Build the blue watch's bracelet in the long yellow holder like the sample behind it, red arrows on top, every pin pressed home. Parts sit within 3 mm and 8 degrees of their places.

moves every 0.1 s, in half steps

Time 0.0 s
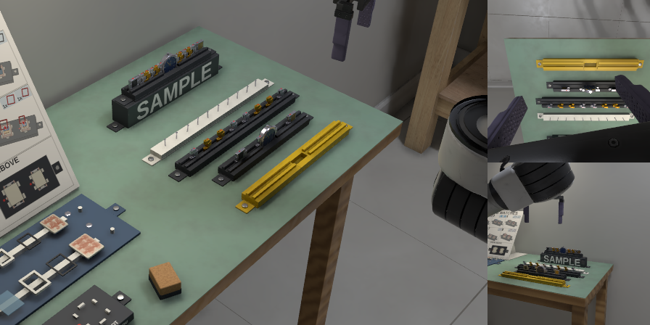C538 R551658526500600500458500409110e636630514

R500500500500500500460
R496502501500494500460
R492508500500484500460
R484516501500472500500
R476524503500466500460e483512518
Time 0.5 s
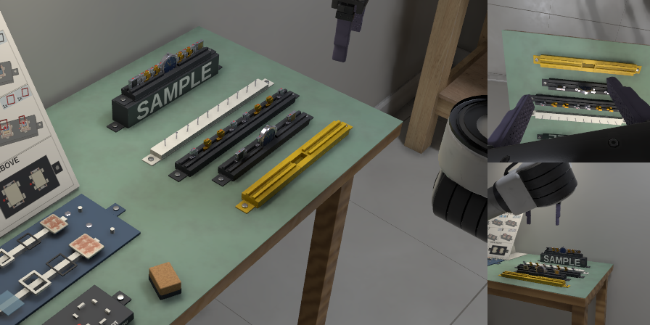C538 R549660527500600500471500404084e635632516

R470532502500462500460e482496510
R466538503500462500460e480496510
R464540503500462500464e476514521
R462540505500462500500e471526528
R464542503500462500500e471530528
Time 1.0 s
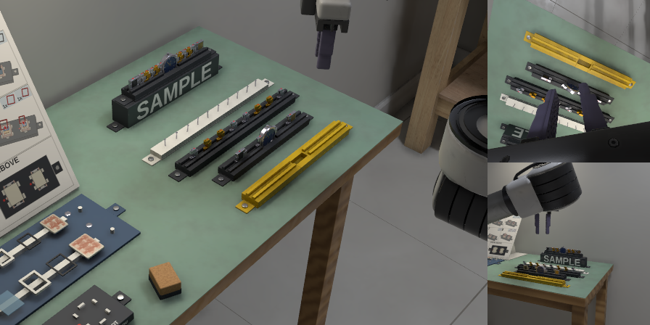C538 R541669528500600500503500400026e629634521

R466542503500462500500e470530526
R466544503500462502500e475520519
R466544503500462502500e478500510
R468544502502462500500e480500510
R470544502502462500500e474514515
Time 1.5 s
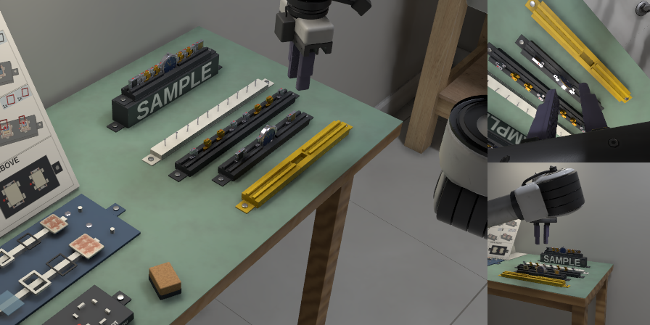C538 R532680528500600500536500407026e622637525

R470546504500462500500e475530519
R472548503500462500500e477534519
R474548503500462502500e477534517
R474548501500462502500e481536516
R478546502500462500500e480532514
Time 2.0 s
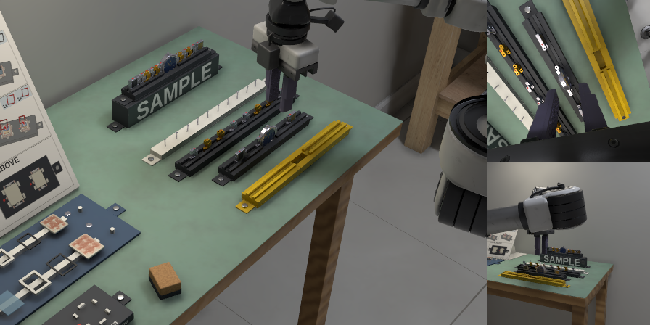C538 R526692529500600500565500424026e616645530

R482542501500462500500e486530511
R488532500500468500500e487520507
R492520500500478500500
R496510501500488500500
hold
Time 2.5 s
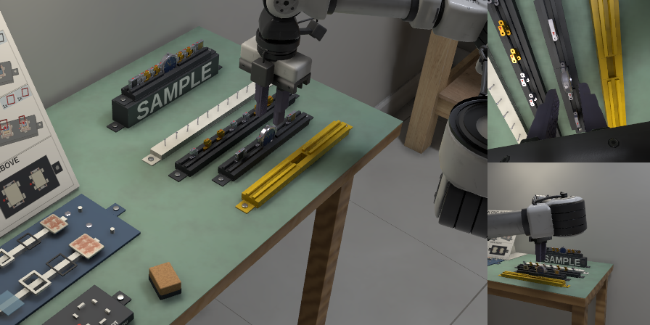C538 R523698529500600500579500439026e613650532

hold
hold
R500502500
R498512500502502500500
R496522503
R496532503502500500500
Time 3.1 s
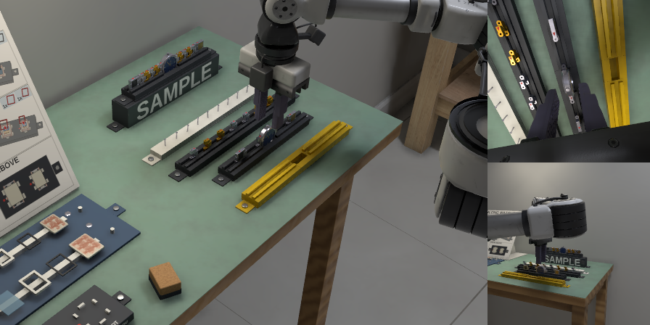C538 R523701529500600501578500438026e613651532

R498536502
R500538500
R500534498
R500522498
hold
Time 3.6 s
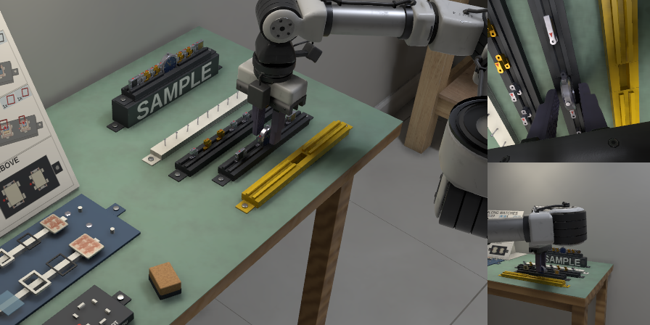C538 R523709529500600501579500438026e613656532

hold
R500500500500500500474
hold
hold
hold
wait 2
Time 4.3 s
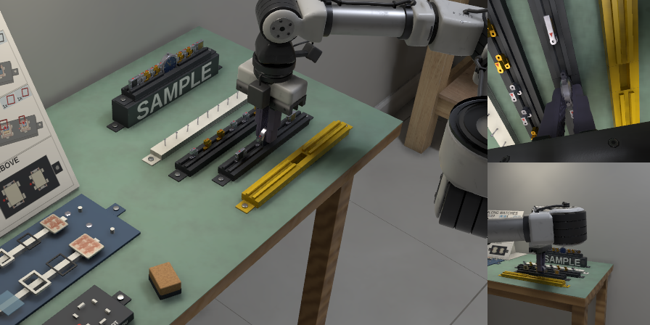C538 R523709529500600501579500438010e613656532

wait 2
R500480500e498482498
R502462500
R509460494
R519478484
R533490473
